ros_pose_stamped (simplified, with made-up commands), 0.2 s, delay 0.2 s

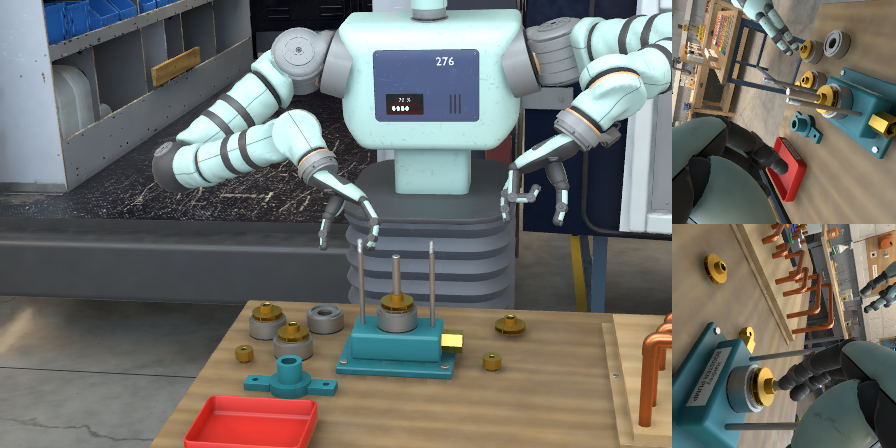R 429 -88 155, 48 -2 -88, 26 96 12, 66, tips 12 0 105, 17 78 105, 4 79 105. L 532 191 239, 42 -4 -91, 9 100 0, 36, tips 12 -6 104, 13 -73 105, 5 -36 62. Base. Camera 1831 192 673, -93 -19 -32, -19 98 -4
right_pose: {position: {x: 0.4290, y: -0.0876, z: 0.1548}, orientation: {x: 0.143, y: 0.959, z: 0.027, w: 0.245}}
right_gripper: {position: 0.0660}
right_thumb: {thumb_x: 0.0125, thumb_y: -0.0001, thumb_z: 0.1046}
right_index: {index_x: 0.0173, index_y: 0.0785, index_z: 0.1054}
right_middle: {middle_x: 0.0038, middle_y: 0.0787, middle_z: 0.1050}
left_pose: {position: {x: 0.5318, y: 0.1908, z: 0.2386}, orientation: {x: 0.042, y: 0.976, z: -0.010, w: 0.214}}
left_gripper: {position: 0.0364}
left_thumb: {thumb_x: 0.0123, thumb_y: -0.0055, thumb_z: 0.1040}
left_index: {index_x: 0.0131, index_y: -0.0728, index_z: 0.1052}
left_middle: {middle_x: 0.0048, middle_y: -0.0363, middle_z: 0.0622}
base: {forward: 0.0000, left: 0.0000, turn_left: 0.000}

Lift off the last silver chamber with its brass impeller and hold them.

right_pose: {position: {x: 0.4211, y: -0.0498, z: 0.1347}, orientation: {x: 0.009, y: 0.953, z: 0.032, w: 0.300}}
right_gripper: {position: 0.0664}
right_thumb: {thumb_x: 0.0126, thumb_y: 0.0002, thumb_z: 0.1046}
right_index: {index_x: 0.0173, index_y: 0.0787, index_z: 0.1054}
right_middle: {middle_x: 0.0038, middle_y: 0.0790, middle_z: 0.1050}
left_pose: {position: {x: 0.5319, y: 0.1908, z: 0.2385}, orientation: {x: 0.042, y: 0.976, z: -0.010, w: 0.214}}
left_gripper: {position: 0.0361}
left_thumb: {thumb_x: 0.0124, thumb_y: -0.0056, thumb_z: 0.1041}
left_index: {index_x: 0.0131, index_y: -0.0722, index_z: 0.1051}
left_middle: {middle_x: 0.0048, middle_y: -0.0366, middle_z: 0.0618}
base: {forward: 0.0002, left: 0.0000, turn_left: 0.000}
